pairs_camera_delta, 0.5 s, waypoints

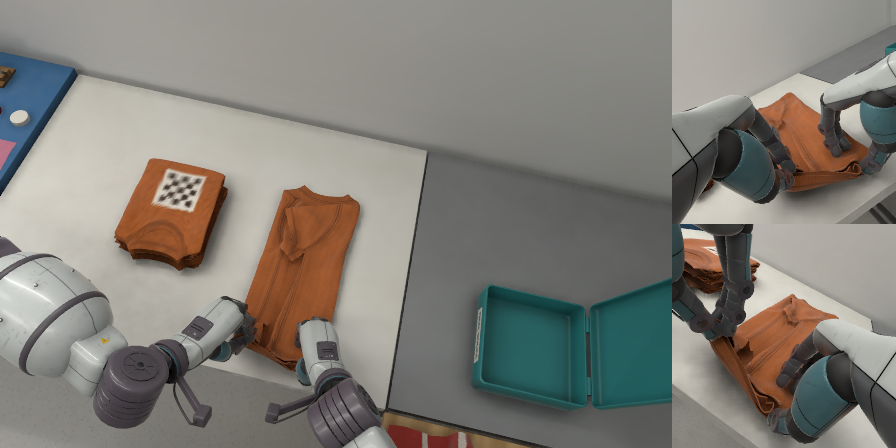R -62 249 957, -26 37 89, 4 -92 40, 29, tips 22 32 153, 30 82 155, 6 82 154. L -168 205 908, 21 37 91, -39 88 -27, 0, tips 21 -51 152, 30 -64 153, 6 -66 154. Base. Camera 986, 7 -47 -88

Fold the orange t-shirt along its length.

R: position x=+0 y=-5 z=+3 rotation rx=+1.9 ry=+0.4 rz=+0.5 grip=-13 thumb thumb_x=-1 thumb_y=+7 thumb_z=+0 index index_x=+0 index_y=-7 index_z=+0 middle middle_x=+0 middle_y=-7 middle_z=+0 | L: grip=+1 thumb thumb_x=+2 thumb_y=-9 thumb_z=-3 index index_x=-1 index_y=+3 index_z=-2 middle middle_x=+0 middle_y=+2 middle_z=-1 | base forward=+0 left=+0 turn_left=+0.0
